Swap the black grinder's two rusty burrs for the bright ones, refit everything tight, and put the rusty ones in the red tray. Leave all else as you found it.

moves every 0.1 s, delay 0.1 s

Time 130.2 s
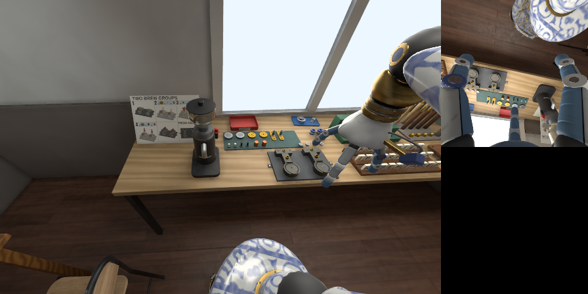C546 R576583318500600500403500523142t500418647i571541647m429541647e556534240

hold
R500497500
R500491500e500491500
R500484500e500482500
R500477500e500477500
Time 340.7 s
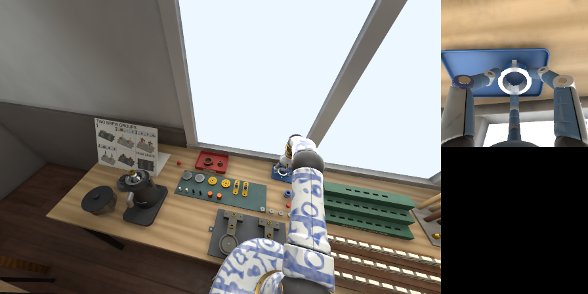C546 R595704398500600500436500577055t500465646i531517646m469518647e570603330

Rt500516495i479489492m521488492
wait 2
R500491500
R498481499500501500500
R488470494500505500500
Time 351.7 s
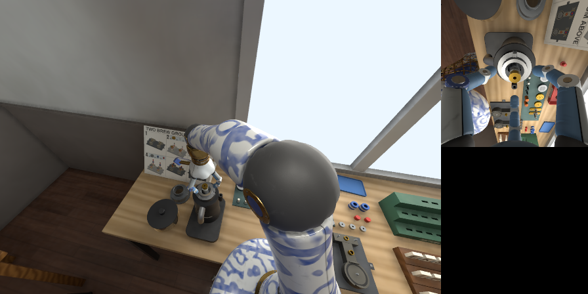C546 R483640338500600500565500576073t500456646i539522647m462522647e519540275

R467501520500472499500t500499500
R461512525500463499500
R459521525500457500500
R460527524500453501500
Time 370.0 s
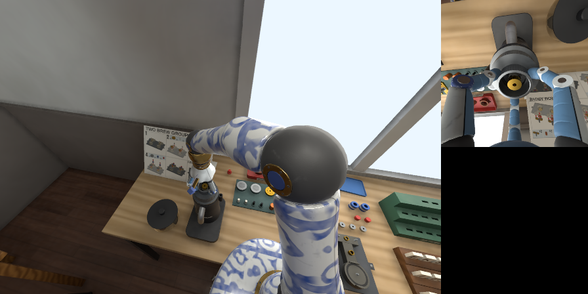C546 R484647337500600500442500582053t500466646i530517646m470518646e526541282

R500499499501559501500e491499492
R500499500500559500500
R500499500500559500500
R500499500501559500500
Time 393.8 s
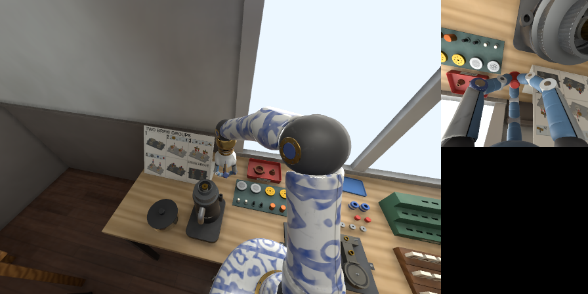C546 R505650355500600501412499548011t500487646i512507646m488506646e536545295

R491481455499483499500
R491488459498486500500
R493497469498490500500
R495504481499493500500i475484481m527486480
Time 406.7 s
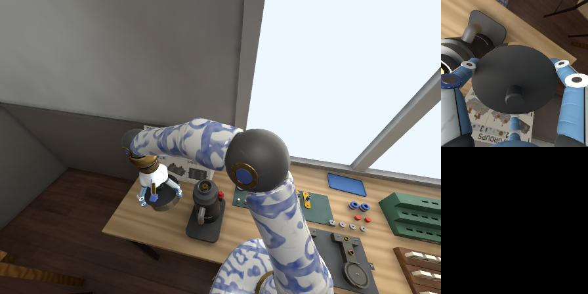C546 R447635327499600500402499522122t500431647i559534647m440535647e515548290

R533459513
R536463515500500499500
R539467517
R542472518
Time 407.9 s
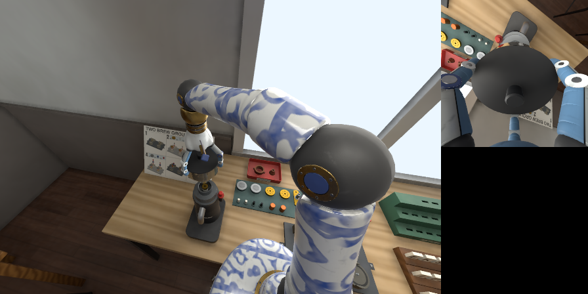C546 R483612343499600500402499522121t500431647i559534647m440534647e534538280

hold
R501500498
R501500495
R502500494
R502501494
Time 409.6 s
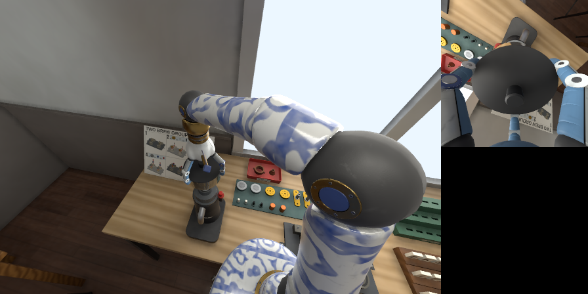C546 R484616337500600500402500522121t500431647i559534647m440535647e535536275

R500505500
R500505500
R501505499
R501505499
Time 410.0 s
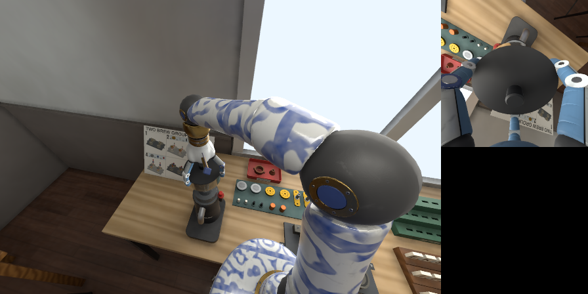C546 R484619337499600500402499522121t500431647i559534647m440535647e535536275

R500504500
R500504500
R500505500
R501505499
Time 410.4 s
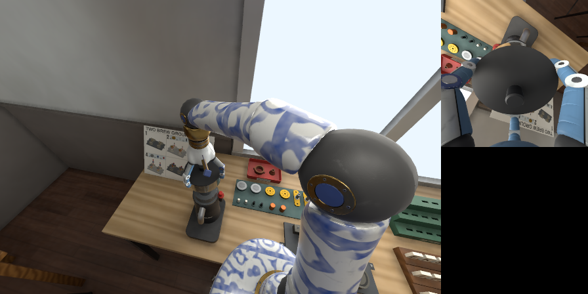C546 R484621337500600500402499522121t500431647i559534647m440535647e535537276

R501505499
R500504500
R500502500i477485501m523484501
hold
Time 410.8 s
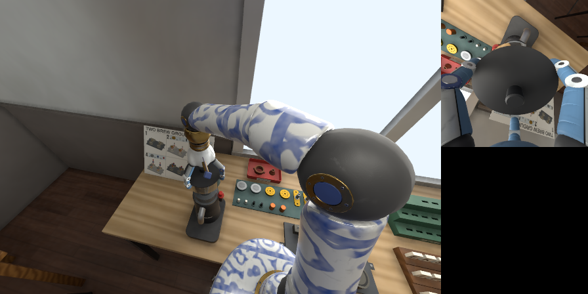C546 R484624337499600501402499522121t500431647i559534647m440535647e535537277

R500499500
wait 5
R501500499t500510502i486491502m514491502
R501500499500499500500t500502501i498499501m502498501
Rt500499500i501500500m499500500
Rt500499500i501500500m499500500
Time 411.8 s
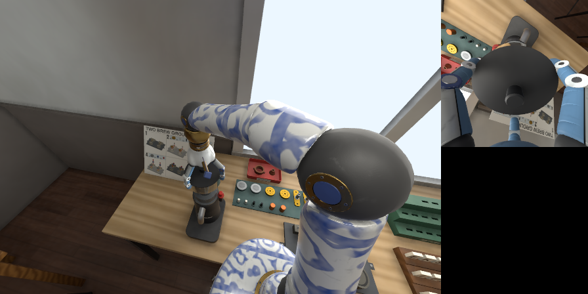C546 R484623337500600500402499521123t500430647i559535647m439535647e535537277

Rt500498500i502500500m499500500
R500498500t500498500i502501500m499501500
R500490500t500492500i507504500m494503500
R500480500500501500500t500490500i509505500m491505500
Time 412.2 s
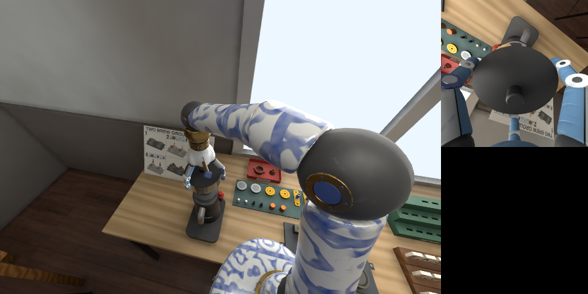C546 R484623336500600500402500521129t500427647i562536647m436537647e535537277

R500472500m493504500
R501467499
R503465496
R507465491m501500500
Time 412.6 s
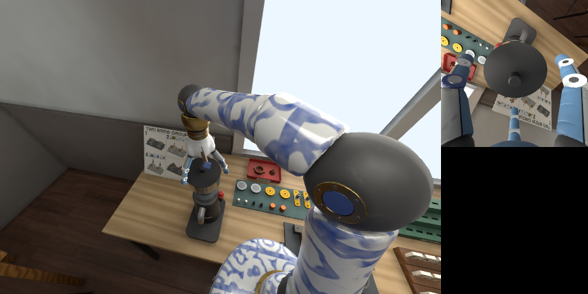C546 R485610336500600500402500522142t500418647i571541647m428541646e536536274

R514468480
R521472470
R524477465
R524483466
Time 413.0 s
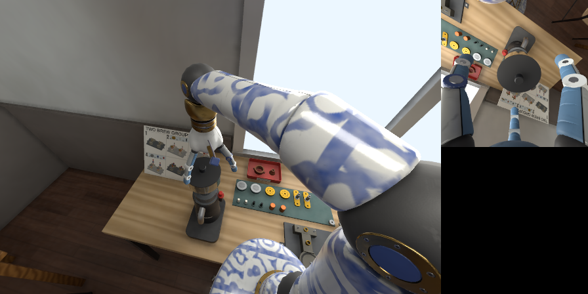C546 R491597327499600501402499522142t500418647i571541647m429541646e538533262

R519490473
R513494480
R507497490
hold
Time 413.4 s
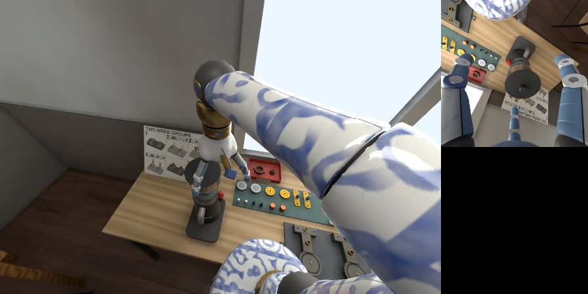C546 R498593316499600501402499522142t500418647i571541647m429541646e541532247

hold
hold
hold
hold
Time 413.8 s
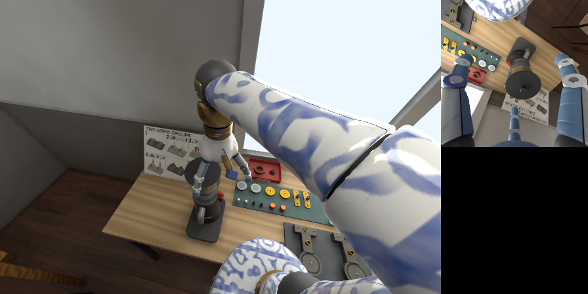C546 R499593316500600500402500522142t500418647i571541647m429541646e541532246

hold
hold
hold
hold
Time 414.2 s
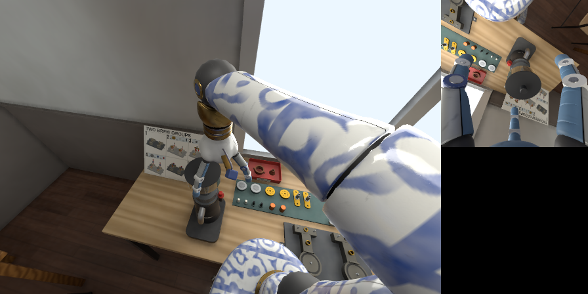C546 R499593316500600500402500522142t500418647i571541647m429541646e541532246

hold
hold
hold
hold
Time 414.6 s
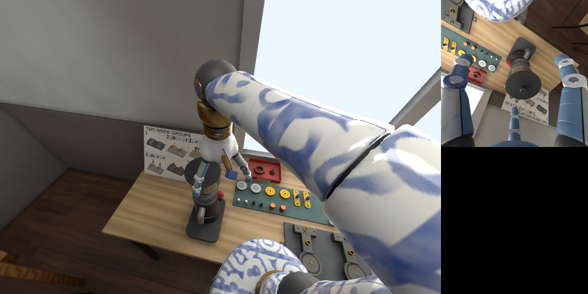C546 R499593316500600500402500522142t500418647i571541647m429541646e541532246

done
